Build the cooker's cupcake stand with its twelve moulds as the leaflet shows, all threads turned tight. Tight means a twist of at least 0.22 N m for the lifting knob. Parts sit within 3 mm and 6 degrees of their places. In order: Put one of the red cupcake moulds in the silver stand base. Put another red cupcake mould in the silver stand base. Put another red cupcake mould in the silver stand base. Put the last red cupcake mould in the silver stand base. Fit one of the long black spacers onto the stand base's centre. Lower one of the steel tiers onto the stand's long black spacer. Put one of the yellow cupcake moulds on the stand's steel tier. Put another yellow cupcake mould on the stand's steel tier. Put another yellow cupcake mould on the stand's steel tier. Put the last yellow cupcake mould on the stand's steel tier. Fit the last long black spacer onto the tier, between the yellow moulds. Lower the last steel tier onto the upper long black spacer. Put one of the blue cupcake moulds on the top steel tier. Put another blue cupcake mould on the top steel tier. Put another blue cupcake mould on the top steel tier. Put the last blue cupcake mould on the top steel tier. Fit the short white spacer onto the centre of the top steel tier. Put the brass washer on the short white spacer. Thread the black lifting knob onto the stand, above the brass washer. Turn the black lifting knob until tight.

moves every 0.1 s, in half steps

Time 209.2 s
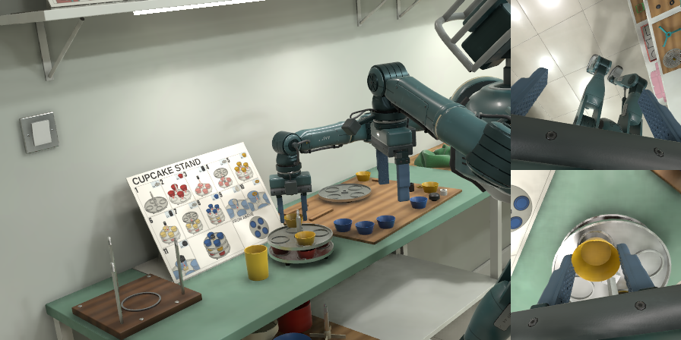C515 R511652679500600500600500502051e576599717 L560598559500600500486500599110e590566495

R500520500
R500512500
hold
R500500500
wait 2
R500500500500500500512
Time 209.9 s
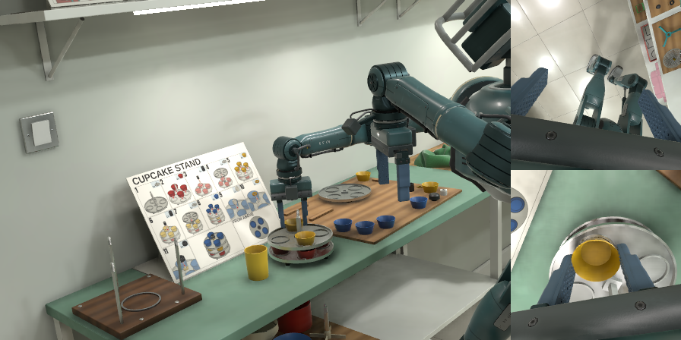C515 R511655679500600500600500502051e576600716 L560598559500600500486500599110e590566495

hold
hold
hold
R500480500
R500446500
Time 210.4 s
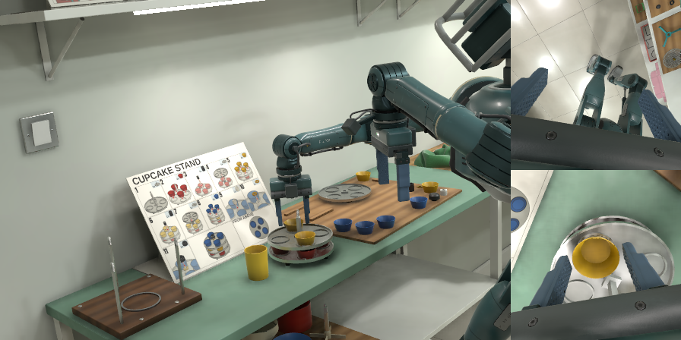C515 R511652679500600500600500502063e576600717 L560598559500600500486500599110e590566495

R517424514
R545422537500504500500
R572442560500506500500
R591476573501508499500
R601502580500510497505
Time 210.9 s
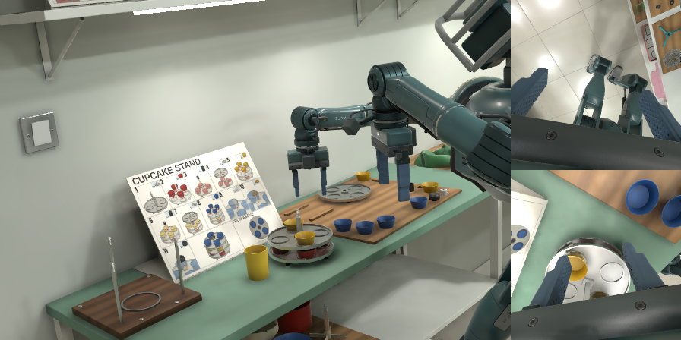C515 R527638692499600501600501498063e587594731 L560598559500600500486500599110e590566495

R604512583499512499500
R604514583499512499500
R605514582500512497500
R605514582500512497500
R605514582500512497500
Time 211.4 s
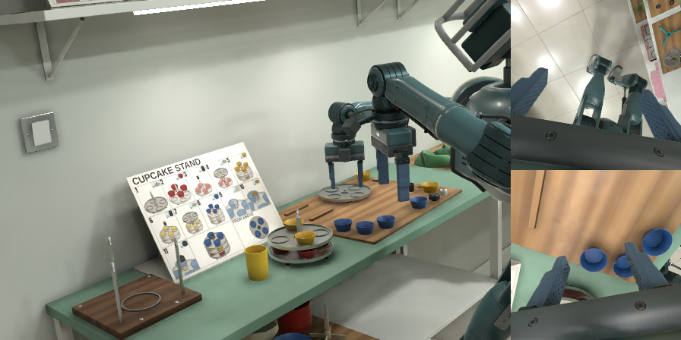C515 R555641714499600500599501487068e618593749 L560598559500600500486500599110e590566495

R602512582499510499500
R602512582499510499500
R604512580501512499500
R604512580501512499500
R601512580499510499500
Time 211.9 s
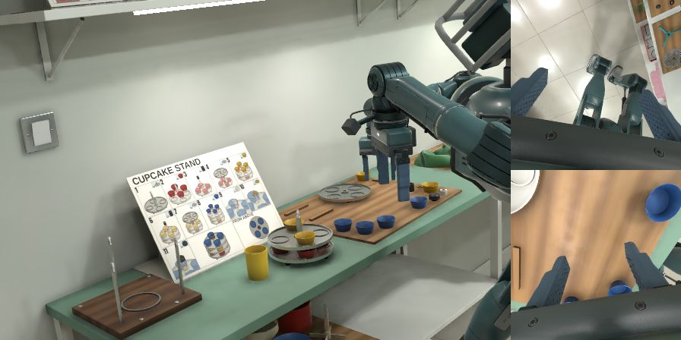C515 R583644736500600500597500477068e653583751 L560598559500600500486500599110e590566495

R601512580499510499500e609464470
R601512580500512500500e600466461
R601512580500512500500e586468459
R601512580499510499500e576470457
R595510577500510500500e562480460
